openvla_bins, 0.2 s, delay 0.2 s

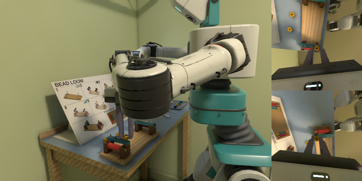R 4 112 818, 4 98 18, 68 11 -73, 24. L -34 154 622, 3 98 19, 96 2 -29, 24. Base. Camera 358, -4 -98 -18

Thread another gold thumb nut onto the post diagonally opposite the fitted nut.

128 129 128 128 128 128 0 128 129 128 128 128 128 1 128 128 128
